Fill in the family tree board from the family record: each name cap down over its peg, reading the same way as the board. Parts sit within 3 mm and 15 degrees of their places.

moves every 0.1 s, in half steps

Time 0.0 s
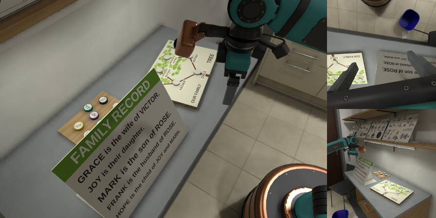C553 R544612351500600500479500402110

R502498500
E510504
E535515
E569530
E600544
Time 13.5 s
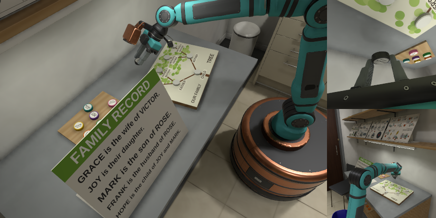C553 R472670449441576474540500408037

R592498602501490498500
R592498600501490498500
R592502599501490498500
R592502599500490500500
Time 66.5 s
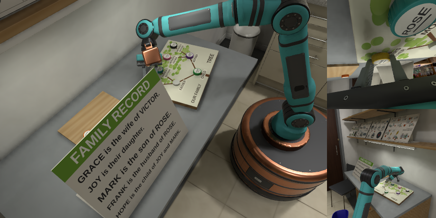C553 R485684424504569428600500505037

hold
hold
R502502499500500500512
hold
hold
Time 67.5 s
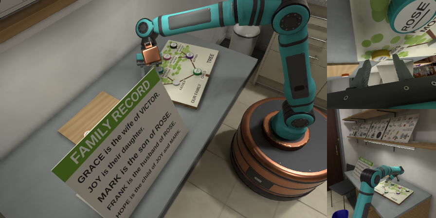C553 R485682423504569428600500505049

R483436449500508500500
R462444425500512500500
R442456408500512500500
R426468399498512502500
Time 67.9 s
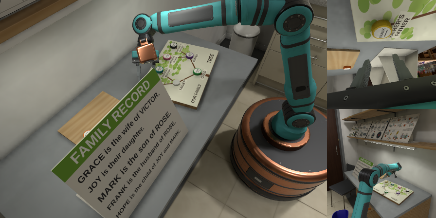C553 R480673414500569428600500500049

R421478398498512502500
R416484397498512502500
R414488400498512502500
R410492401498512502500
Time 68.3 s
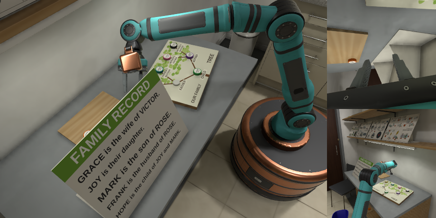C553 R467670397495569428600500494049

R409496405498512502500
R405498406498514502500
R404502407498514502500
R402504409498514502500
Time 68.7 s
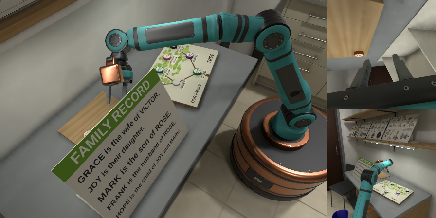C553 R451670382490569428599500487049

R402510413498512502500
R401518415498512502500
R407526425498512502500
R418532438498512502500
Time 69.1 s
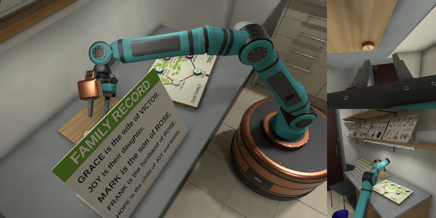C553 R435673368486568428598500480049

R439534455498512500500
R459530473498514500500
R479520485
R492510495498508502500
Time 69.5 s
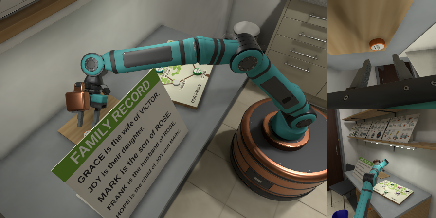C553 R427678362481568429596499474049

hold
hold
hold
hold
hold
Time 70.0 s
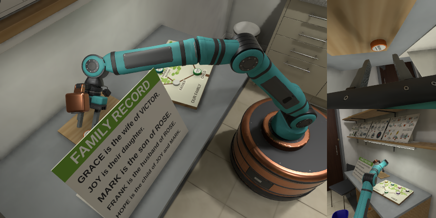C553 R426679362479567429596500472049

R502496502
R502496504
hold
hold
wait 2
